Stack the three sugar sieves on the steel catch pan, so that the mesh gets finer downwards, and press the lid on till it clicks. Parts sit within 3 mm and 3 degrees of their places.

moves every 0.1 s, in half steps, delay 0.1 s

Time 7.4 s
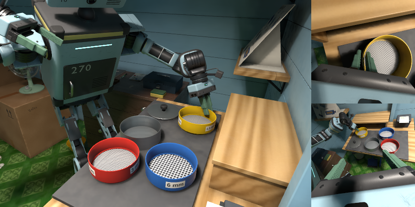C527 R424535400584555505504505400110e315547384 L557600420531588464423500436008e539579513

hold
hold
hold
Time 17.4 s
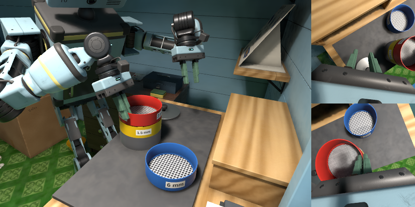C527 R482579373538589475445500417004e395566370 L535567417516591461407500463032e544555504

hold
hold
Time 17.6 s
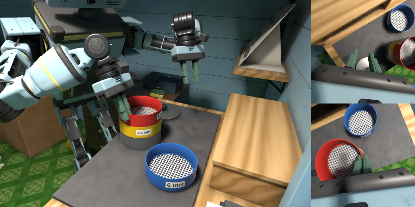C527 R482580373538589475445500417004e395566370 L535567417516591461407500463032e544555504

R500500500500500500520
hold
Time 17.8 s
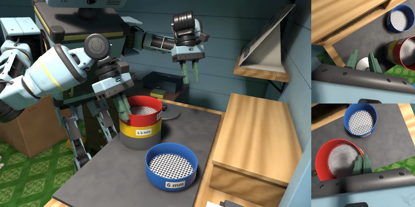C527 R482580373538589475445500417004e395566370 L535567417516591461407500463032e544555504

hold
hold
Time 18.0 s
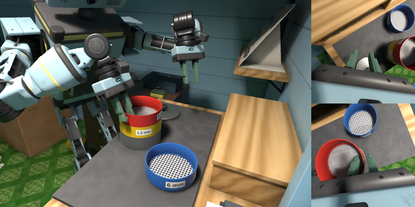C527 R482580373538589475445500417024e395566370 L535567417516591461407500463032e544555504

R500486500500500500508
R501460498e508470496
